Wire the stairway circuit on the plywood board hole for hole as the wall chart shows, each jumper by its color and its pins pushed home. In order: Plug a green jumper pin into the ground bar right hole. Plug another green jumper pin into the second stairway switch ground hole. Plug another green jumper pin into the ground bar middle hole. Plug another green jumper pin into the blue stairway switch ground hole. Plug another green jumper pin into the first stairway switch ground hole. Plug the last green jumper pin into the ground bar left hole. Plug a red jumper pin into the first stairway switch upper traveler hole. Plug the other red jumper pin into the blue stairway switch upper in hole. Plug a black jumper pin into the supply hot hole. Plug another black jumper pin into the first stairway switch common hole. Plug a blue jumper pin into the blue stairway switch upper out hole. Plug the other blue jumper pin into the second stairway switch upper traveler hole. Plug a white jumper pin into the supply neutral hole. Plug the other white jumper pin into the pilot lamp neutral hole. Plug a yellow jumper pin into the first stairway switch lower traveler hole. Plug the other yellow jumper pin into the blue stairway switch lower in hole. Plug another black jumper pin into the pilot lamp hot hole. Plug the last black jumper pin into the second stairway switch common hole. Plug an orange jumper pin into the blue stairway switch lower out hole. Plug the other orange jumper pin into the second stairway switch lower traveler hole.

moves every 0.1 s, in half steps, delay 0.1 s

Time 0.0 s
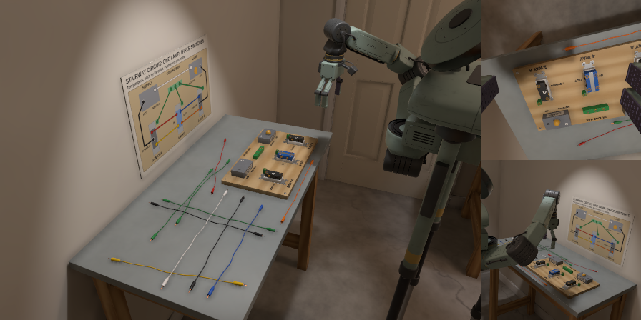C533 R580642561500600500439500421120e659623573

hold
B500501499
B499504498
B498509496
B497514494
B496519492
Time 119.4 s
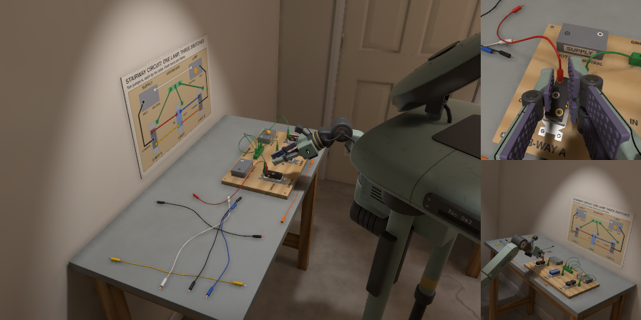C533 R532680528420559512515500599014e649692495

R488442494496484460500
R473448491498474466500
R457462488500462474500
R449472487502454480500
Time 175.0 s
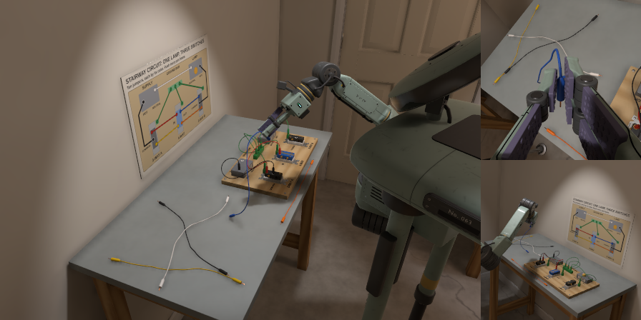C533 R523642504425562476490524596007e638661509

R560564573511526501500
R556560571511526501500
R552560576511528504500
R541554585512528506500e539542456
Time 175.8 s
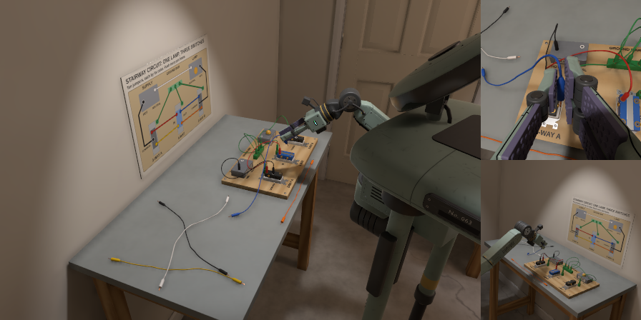C533 R539664540419556515526511596007e654681494

R497534606512528509500
R497540596513526507500
R497548584516524508500
R497554564515518506500
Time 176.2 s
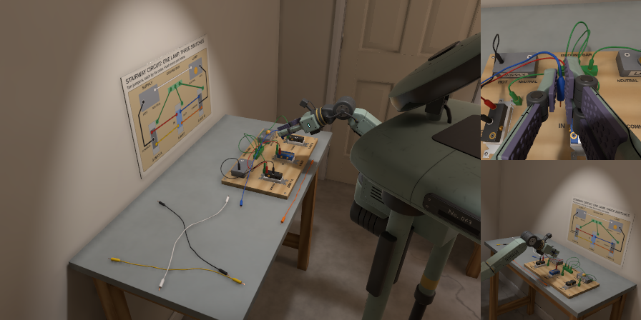C533 R539673561420549535542504591007e652688494

R498552542511514504500
R500544523
R499536508503504500500
R500524503
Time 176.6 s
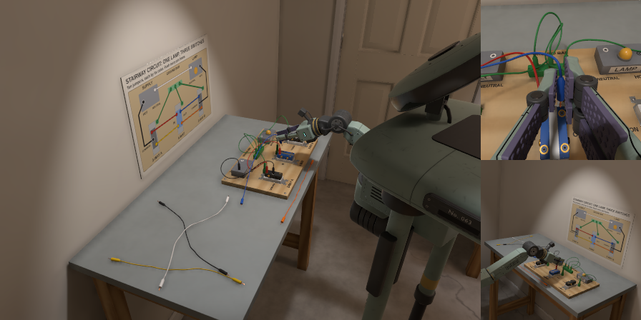C533 R538683566422546542548500588007e651695492

R500514500
R500506500
hold
hold
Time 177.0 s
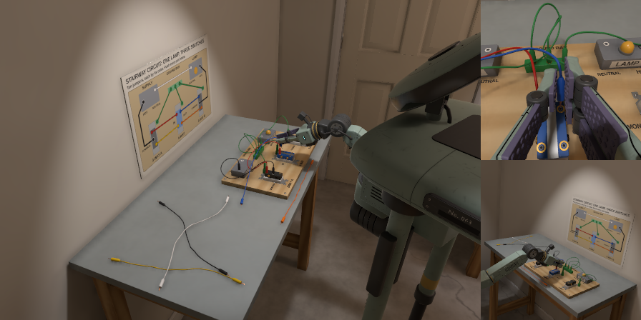C533 R538685567422546543548500588007e651696491

R498508501
R498516501
R497516502
R497510502
R498506501
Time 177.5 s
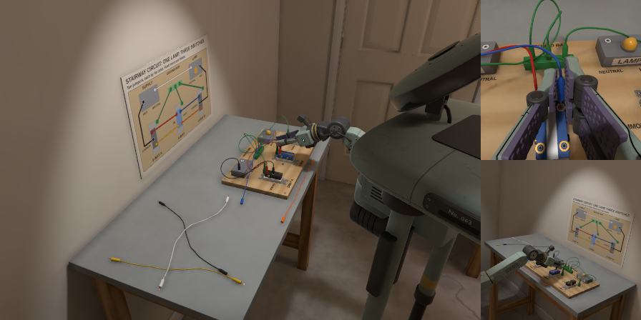C533 R538687567422546543548500588007e651698491

R500506500
hold
hold
R502504499
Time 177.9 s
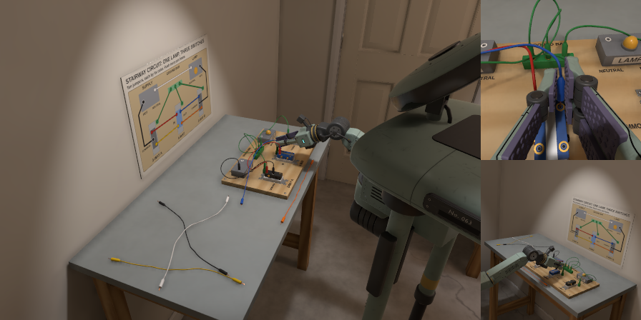C533 R538688567422546543548500588007e651698491

R505506496
R506506495
R509504495
R512504493
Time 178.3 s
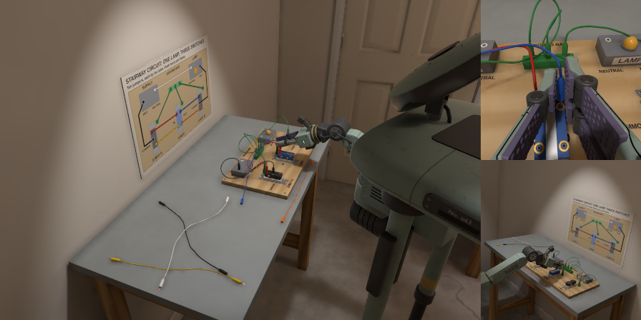C533 R538688567422545543548499588007e651699490

R514504492
R514506492
R509508493
R506510495
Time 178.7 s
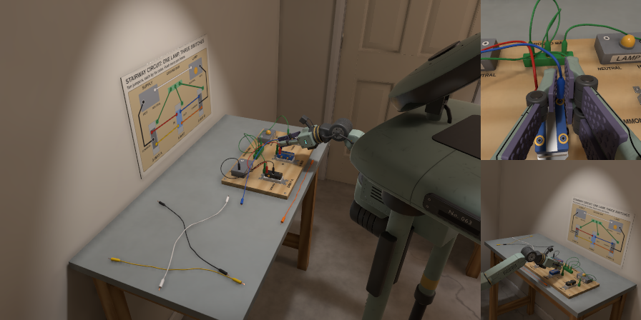C533 R540688566422544543548499588007e652699488

R505514496
R503520498
R502526499
R500526500
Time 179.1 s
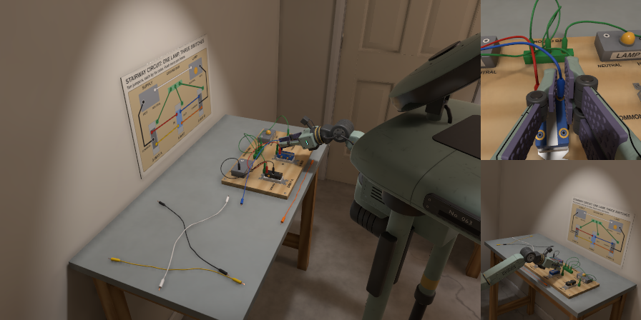C533 R541688565421544543548499588007e652701487

R497524500
R498520501
hold
R500520500
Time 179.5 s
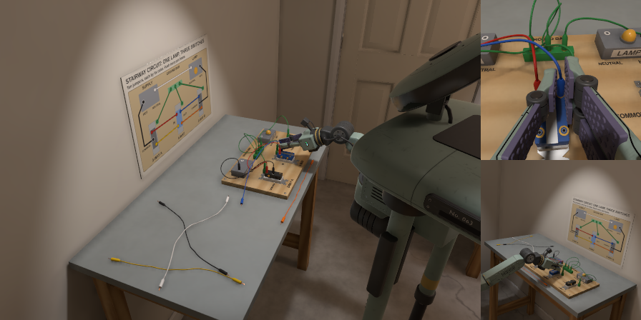C533 R541689565421544544548499588007e652701487

hold
hold
R500512500
R500504500495500497510
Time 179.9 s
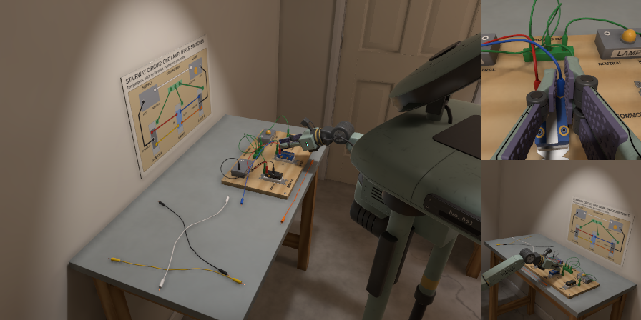C533 R541689565421544544548499588007e652701487

R500502500498500497506
R500500500498500497500
R499498498499500498500
hold
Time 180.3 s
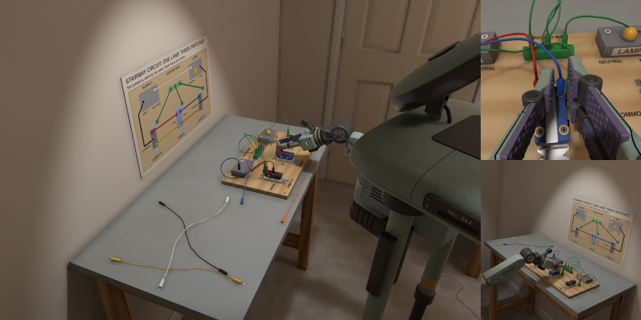C533 R541690565422546543548500588014e652700487

R503498498
R511494494
R523488490
R529484485500500500503
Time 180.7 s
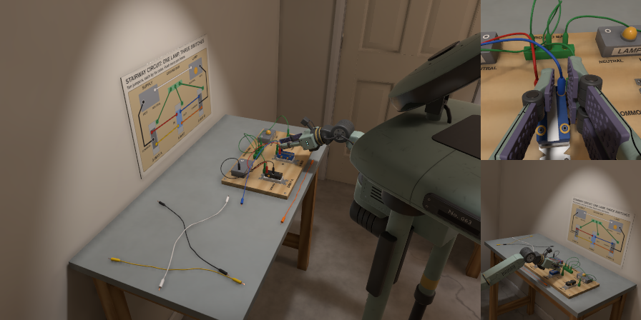C533 R542689564422546543548500588014e654700486

R523480487498500497500
R515478490495500491500
R511470494491500482500
R512458493485500474500
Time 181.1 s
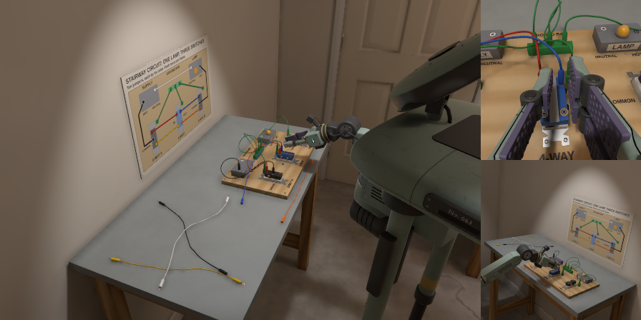C533 R547685562424550542548500588017e656693487

R507444489480502465500
R498438484476506460500
R481436469478514462500
R467448455480522468500
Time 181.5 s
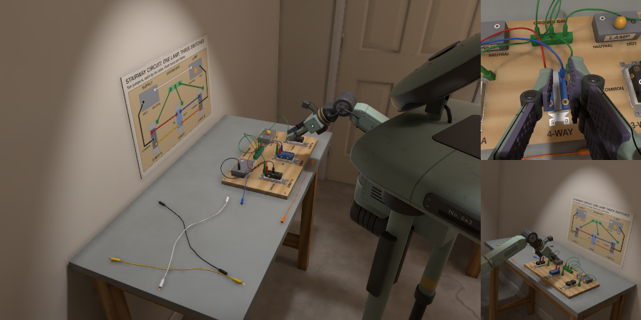C533 R548673559441573535551501586017e653664497

R451462437481530472500
R438476424483536478500
R433490418484540482500
R430498415482542484500
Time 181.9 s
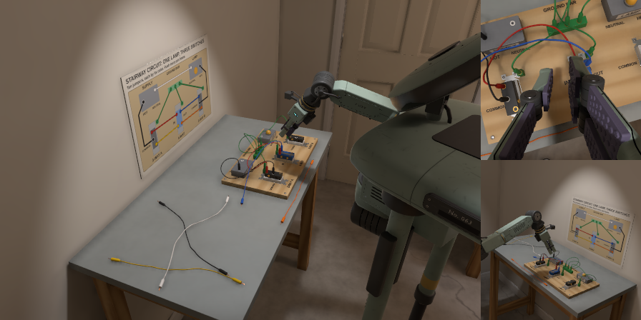C533 R538666547461586534567500574017e643645502

R427502410480542485500e396432536
R428502412480542488500e388458539
R429504413479542489500e381478540
R430508415477542490500e382488534
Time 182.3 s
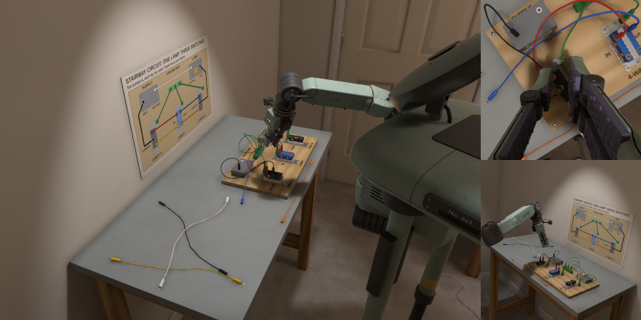C533 R521666527483594530588500547017e616628511

R434522419477540493500e393490523
R439540426477542493500e407490515
R447562435476542496500
R451576441475542497500
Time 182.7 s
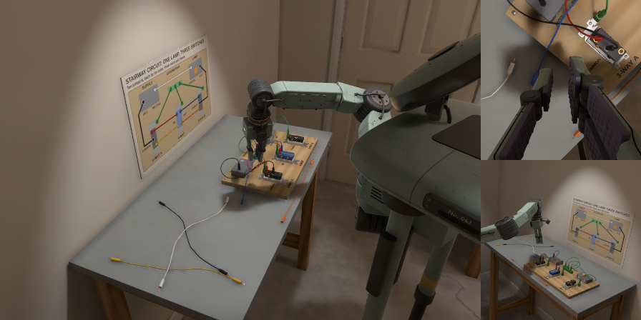C533 R508672510497598517598500519017e596627515

R462576451479536499500
R467570458480532500500
R478550472486522501500
R485534481491514502500
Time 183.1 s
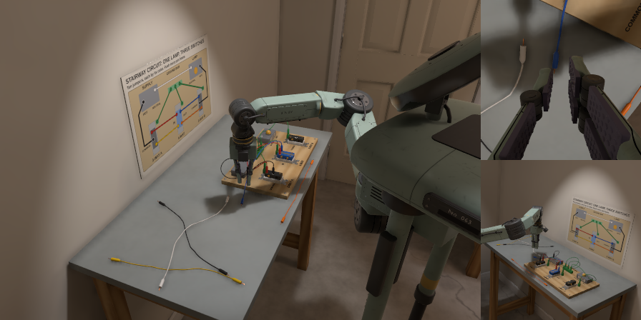C533 R501685501500600504600500496017e589631517

R493516491
R498504497498502501500
hold
hold
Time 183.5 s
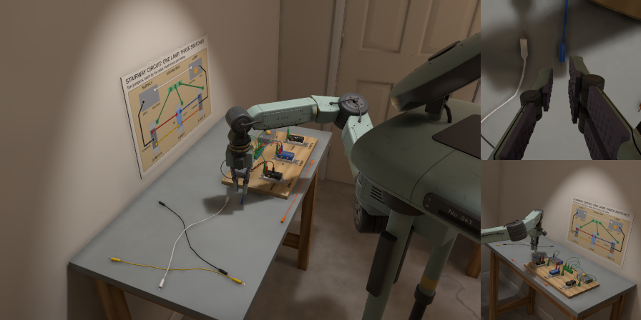C533 R499690499500600500599500489017e587633518

R501508504
R503520510500502500500
R504536518500504500500
R503546523500504500500
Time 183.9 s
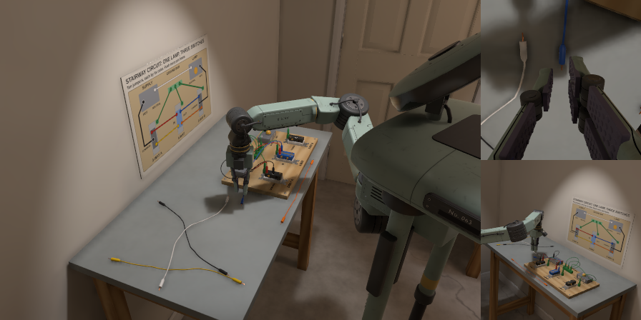C533 R499693500500600500599500488017e588635519

R503548523
R502544516500502500500
R502534509
R501524504
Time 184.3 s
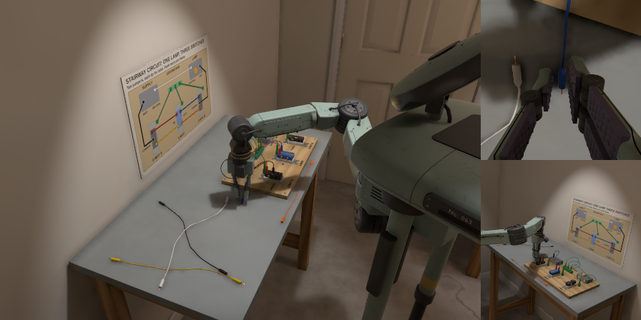C533 R500702504500600499599500486016e588639520

R501516502
R500510500
hold
hold
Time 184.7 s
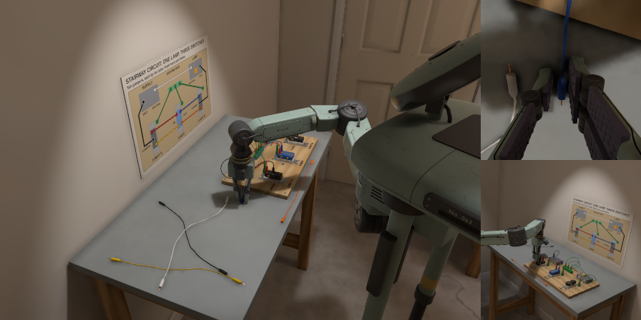C533 R500705505500600500599500486016e589640520

R500504500500500500492
R500504500500500500492e500510503
R500504500500500500492
R500504500500500500490
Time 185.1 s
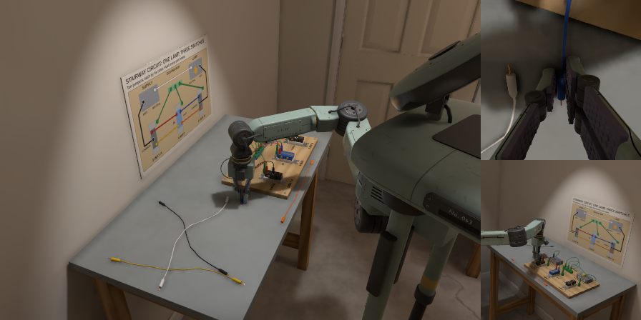C533 R500705505500600500599500486008e589641520

hold
hold
hold
hold
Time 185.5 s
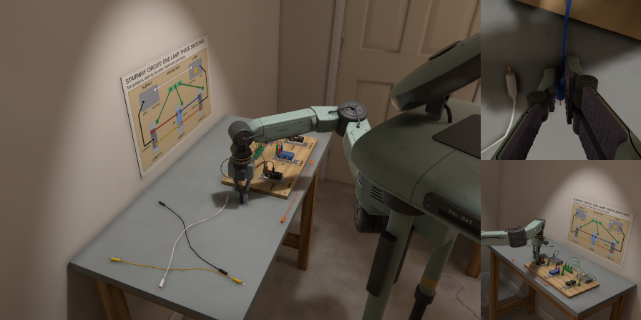C533 R500705504500600500599500486007e589641521

R500502500
R500492500
R499480498
R499464498
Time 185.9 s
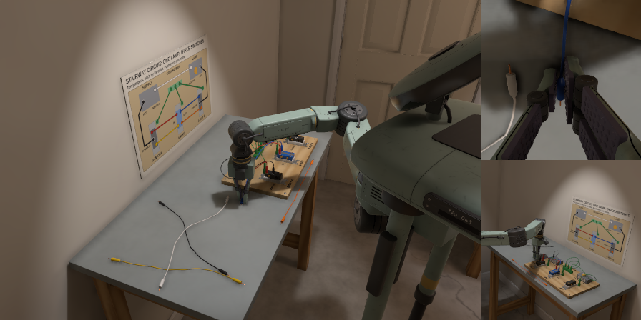C533 R500704504500600500599500486007e589641521

R500456500
R500462500
R500472500
R500484500
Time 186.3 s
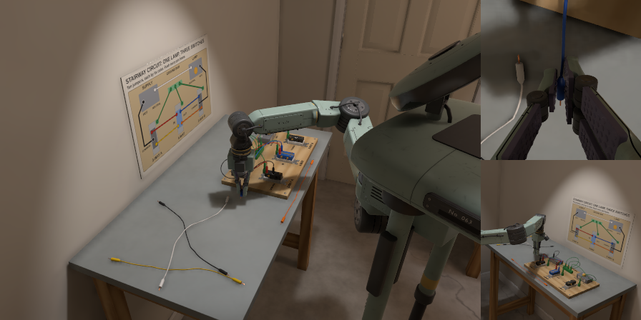C533 R500696504500600500599500486007e589637519

hold
hold
hold
R502490506503498500500
R507478515507494499500
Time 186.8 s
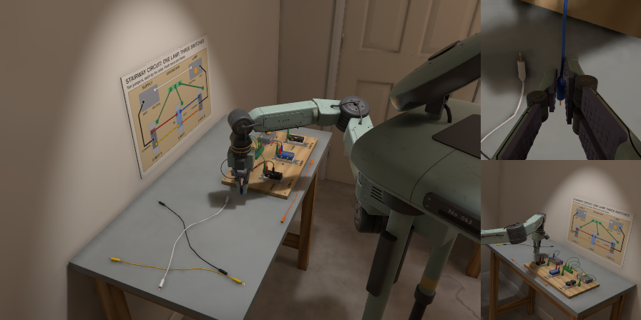C533 R500694505500600501599500487007e589636519

R512458529512490499500
R515440539514486499500
R522426551520482500500
R528422562523478500500
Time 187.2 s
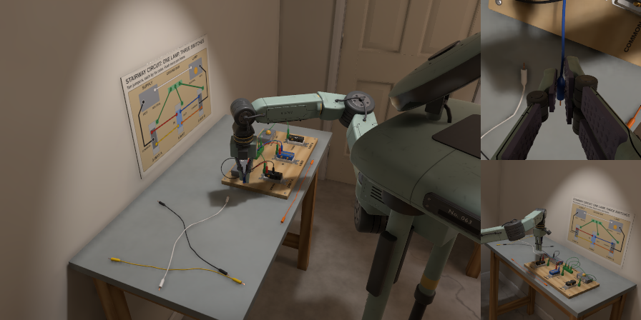C533 R503682513500599511600501497007e593629516

R533426571524478499500
R535434580526478500500
R537444586525478503500e549498492
R539450589524478504500e549528504
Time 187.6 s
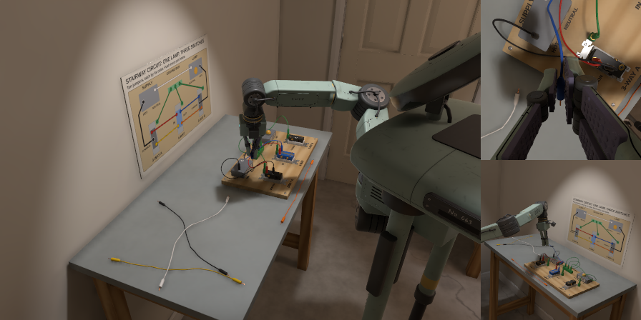C533 R510668529496596528599501513007e602625513

R541454595524476504500e552534505
R540456593524478504500e553520496
R541454595525478506500
R541454595526478507500
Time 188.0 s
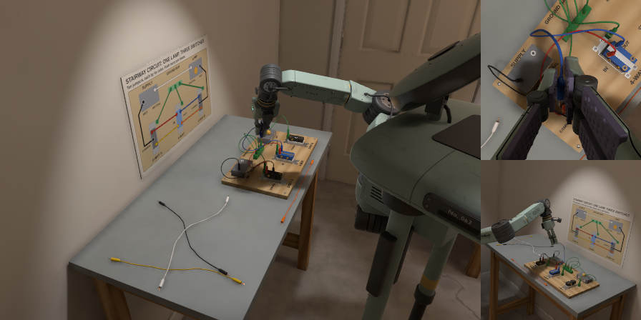C533 R519658549487590542596500530007e613630513

R540456593525478509500
R540458596523476510500
R540474593521476511500
R540488596523478513500
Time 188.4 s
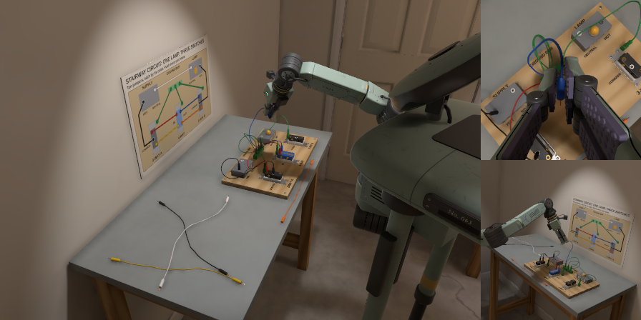C533 R528650568473581552589500545007e624635511

R540510596523478513500
R539524594523478513500
R539538589521478514500
R540546583520478515500
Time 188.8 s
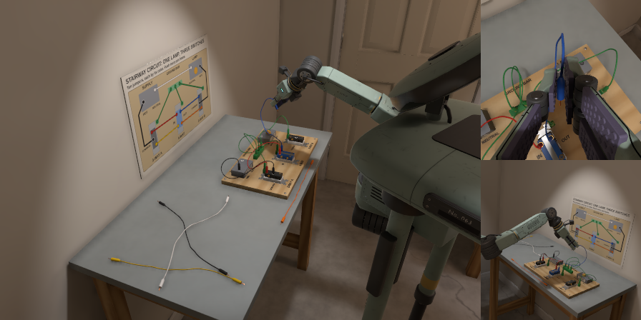C533 R536654588457569559581500559007e633650510

R539556563519478518500
R543568545519476518500
R542576518518478516500
R542578498515480516500
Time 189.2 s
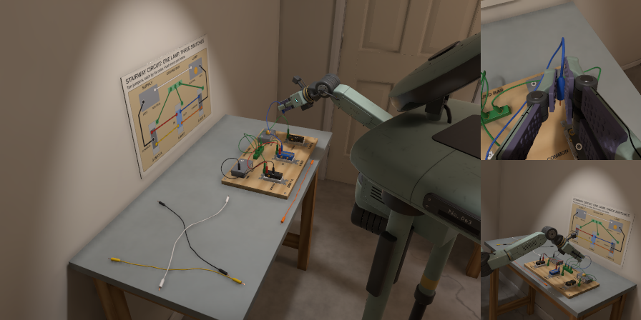C533 R545668598440555558570500572007e642671506

R533574490510484513500
R524566489507488509500
R512552493504492505500
R506538495
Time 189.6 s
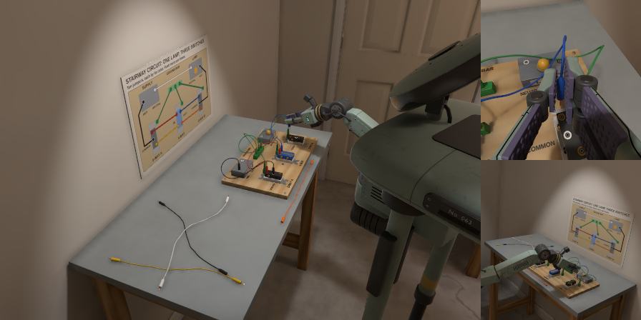C533 R551681596431546556563500578007e648688498

R502524499
R500516500
hold
hold
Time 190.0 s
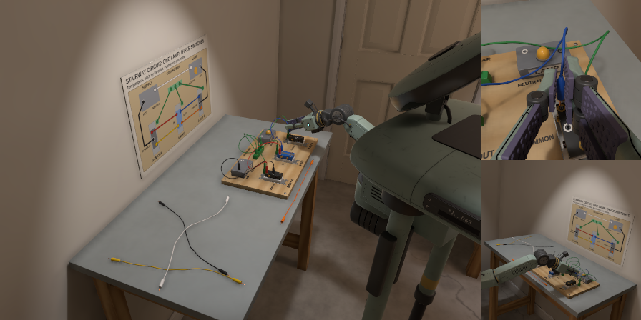C533 R551685596431546555563500578007e648690497

hold
R503504500
R505508503
R502510503
R498510504
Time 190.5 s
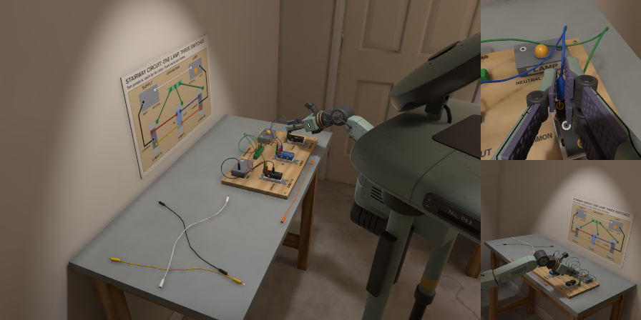C533 R551686596431546555563500578007e648690497

R497510502
R497508502
R498506501
hold
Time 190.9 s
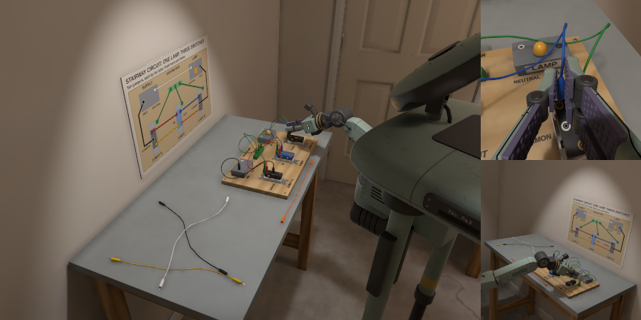C533 R551688596431546555562500578007e647691497

R500504500
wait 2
R503504498500500500500
R505504496
R508504494
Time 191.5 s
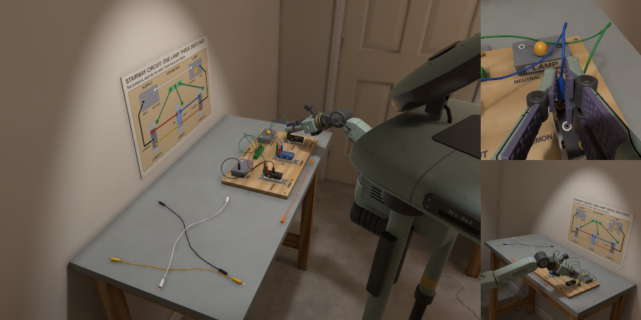C533 R551688596431546556563500578007e647692497

R509504493
R511506491
R511508491
R508512491
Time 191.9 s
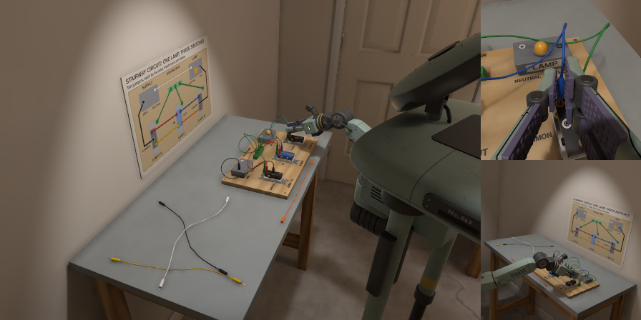C533 R552688596430544556563500578007e648693496

R505516493
R503520495
R503526498
R502528499
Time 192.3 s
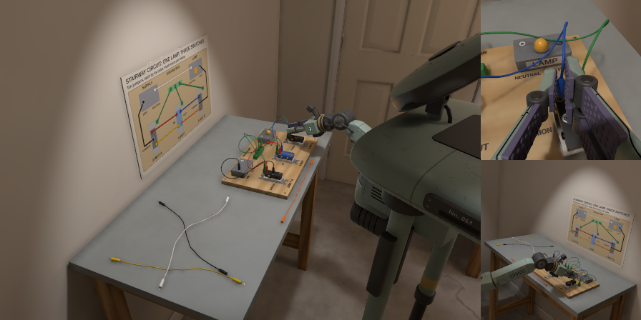C533 R553689595430544557563499578007e649694494

R500528500
hold
hold
hold
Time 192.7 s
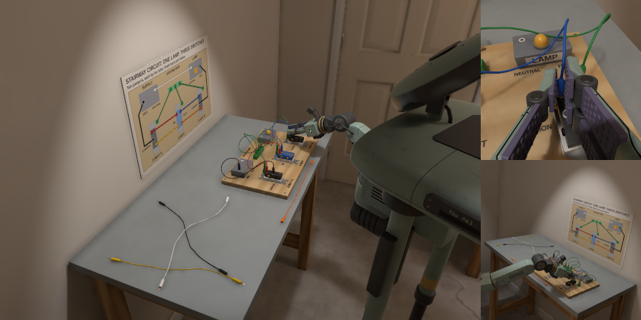C533 R553690595430544556563500578007e649695494

hold
hold
hold
hold
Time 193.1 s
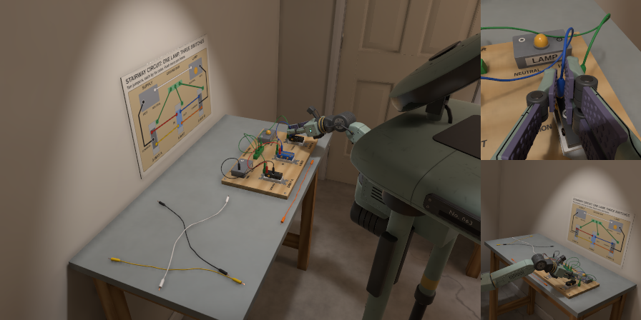C533 R553690595430544556563500578007e649695494

R500510500
R500502500495500497510
R500500500496500498507
R500498500499500498500
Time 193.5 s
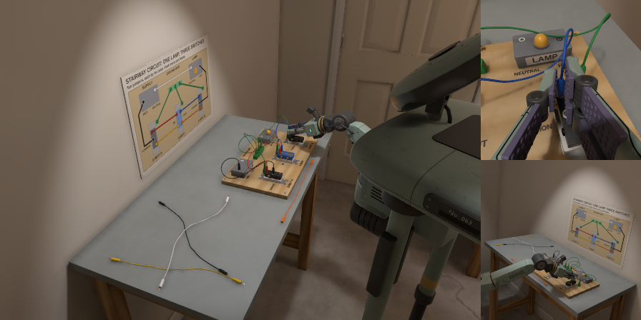C533 R553690595431546556563500578010e649694495

R502498499
hold
R505498496
R509494493
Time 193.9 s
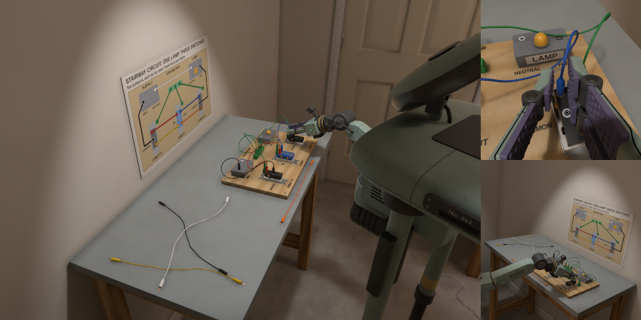C533 R553690594431546556563500578014e649693494

R517488486
R524484481
R520482484498500497500
R516480488494500492500
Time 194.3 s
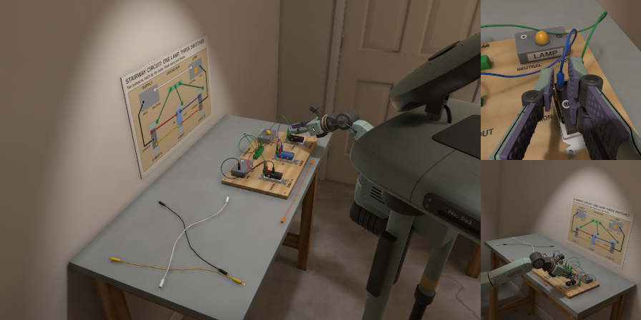C533 R557687591431546556563500578014e652692492

R510470490488498484500
R508456491481498476500
R504442489475498469500
R498434484472494464500
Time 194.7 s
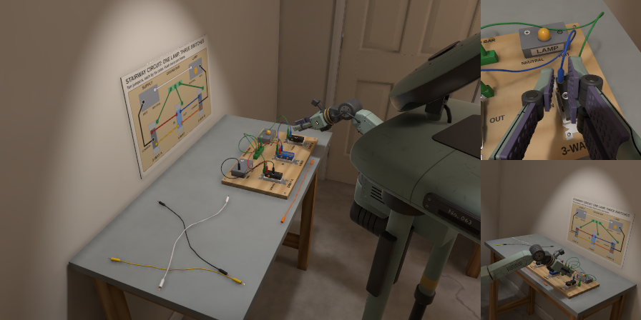C533 R559680589438560550562500578014e651675498

R482438471476482466500
R468448456481472469500
R450464440486462476500
R436474428490454480500
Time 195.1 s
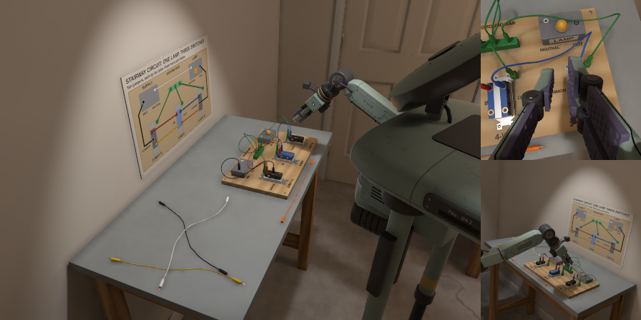C533 R555668582449580530550500587014e642656506

R431488422495450484500
R427496417496446482500
R426500416496446482500
R423502415496446482500
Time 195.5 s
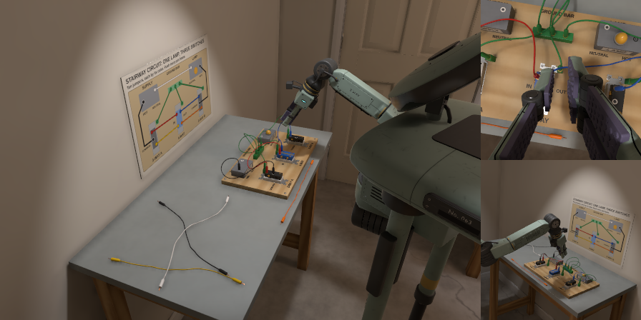C533 R540665565453588508515499599014e631651512

R427502417499448483500
R427502417502446483500
R429500419503446485500
R427500417503446485500
